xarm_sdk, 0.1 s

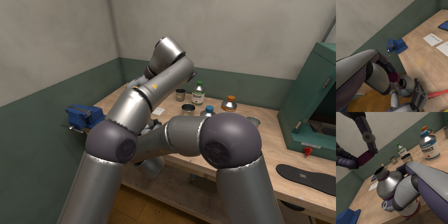R 574 84 125, 72 60 -35, 64 -77 0, 68, tips 17 8 137, 26 92 138, 6 93 138, -16 96 134. L 566 79 248, -1 0 -100, -34 -94 0, 29, tips 16 -27 137, 24 -73 138, 6 -73 138, -13 -67 134. Camera 58 -4 580, 81 -4 -59, -4 -100 0
right.set_servo_cartesian([574.3, 84.5, 125.4, -179.7, -69.8, 39.6])
right.set_gripper_position(548)
right.move_thumb(16.7, 8.1, 136.5)
right.move_index(26.2, 91.9, 137.9)
right.move_middle(5.5, 93.4, 137.9)
right.move_ring(-15.8, 95.8, 133.8)
left.set_servo_cartesian([566.3, 79.2, 248.0, -179.9, 0.4, -20.1])
left.set_gripper_position(235)
left.move_thumb(16.5, -27.3, 136.5)
left.move_index(24.4, -73.1, 138.0)
left.move_middle(5.5, -72.9, 138.1)
left.move_ring(-13.2, -67.0, 133.9)

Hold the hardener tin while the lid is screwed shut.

right.set_servo_cartesian([574.7, 85.2, 125.8, -179.7, -69.7, 39.8])
right.set_gripper_position(427)
right.move_thumb(18.9, 41.8, 131.9)
right.move_index(24.3, 72.2, 136.0)
right.move_middle(5.5, 79.7, 135.7)
right.move_ring(-15.9, 89.9, 133.6)
left.set_servo_cartesian([566.4, 79.1, 248.0, -179.9, 0.3, -20.1])
left.set_gripper_position(112)
left.move_thumb(18.5, -44.3, 132.0)
left.move_index(23.5, -61.0, 134.7)
left.move_middle(5.5, -65.1, 135.2)
left.move_ring(-13.3, -67.6, 134.0)
